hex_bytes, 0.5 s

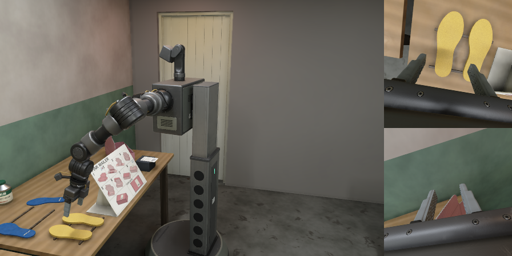R -574 451 1998, -88 24 40, 41 0 91, 45. L -497 676 1075, -28 96 7, 25 0 97, 81. Base. Camera 816, 0 28 96, 100 -1 0

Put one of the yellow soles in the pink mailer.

8027F18068008008009797F67FC7FF8008008004258278007DA
